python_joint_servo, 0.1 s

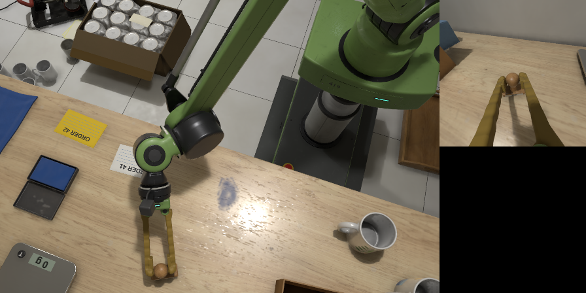R joints 38 42 145 56 65 97, 798 -348 64, 79 33 -52, 45 -88 13, 29. Torso joints 188. Camera 799 -209 871, -36 -13 -92, -33 94 0
arm.servo_j([0.664, 0.740, 2.536, 0.976, 1.129, 1.693])
arm.gripper.move(0.029)
torso.move(0.188)

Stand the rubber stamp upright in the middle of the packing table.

arm.servo_j([0.664, 0.740, 2.536, 0.975, 1.129, 1.693])
arm.gripper.move(0.050)
